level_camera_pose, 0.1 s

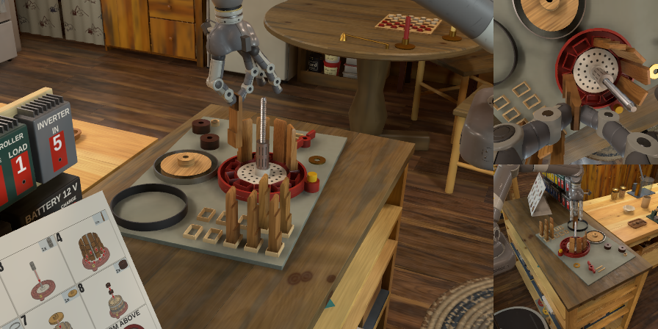R -22 543 1382, 8 100 5, 81 -9 58, 4, tips 0 -15 175, 30 95 176, 0 12 178, -30 96 176. Base. Camera 806, 0 46 89, 100 -1 0
R495636596508600505581491558004t500500500i500500500m500500500r500500500 B500500500

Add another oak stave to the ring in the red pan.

R494639602509600502597491523000t500517492m500473486
